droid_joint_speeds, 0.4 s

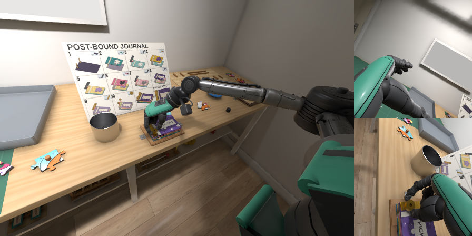R joints 106 78 -100 112 104 -49 -28, 498 -248 55, -2 0 -100, 57 82 -1, 0, tips 2 37 124, 28 58 125, 6 45 69, -10 42 62, -21 40 56. L joints -10 12 70 140 104 -57 26, 363 393 286, 69 -71 -14, -69 -60 -41, 96, tips 15 12 123, 21 -106 124, 4 -106 125, -13 -107 122, -28 -104 102. Torso joints 153. Base. Head -37 29. Camera 181 -54 440, 56 -52 -64, -58 -80 15

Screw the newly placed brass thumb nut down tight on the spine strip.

[0.00, 0.00, 0.00, 0.00, 0.00, 0.00, 0.00, 1.00, 0.017, 0.004, -0.001, -0.009, -0.006, -0.002, 0.000, 0.000, 0.000, 0.000, 0.000, 0.000, 0.000, 0.000, 0.000, 0.00, 0.00, 0.00, 0.00, 0.00, 0.00, 0.00, 0.00, 0.000, 0.000, 0.000, 0.000, 0.000, 0.000, 0.000, 0.000, 0.000, 0.000, 0.000, 0.000, 0.000, 0.000, 0.000, 0.000, 0.000, 0.000, 0.000, 0.00, 0.00]
